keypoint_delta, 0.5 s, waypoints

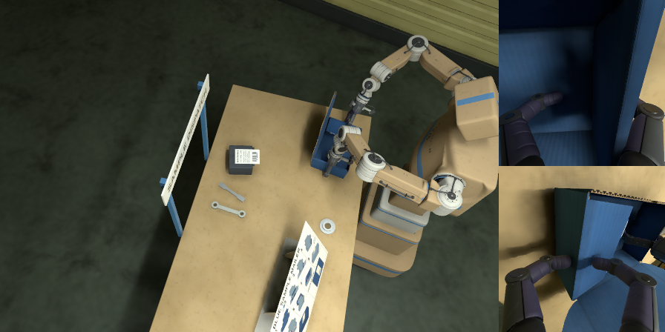R 564 1656 1062, -35 82 -46, -23 -55 -81, 27, tips 0 -23 130, 0 21 129. L 477 1723 862, -2 100 -3, -38 -3 -93, 49, tips 0 33 133, 0 -33 130. Base. Camera 2525, 5 89 45, 100 -6 0

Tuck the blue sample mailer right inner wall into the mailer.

R503511455510512600498544580t500500500i500504504 L503512500496497487500503495t500498499i500496507 B500500500
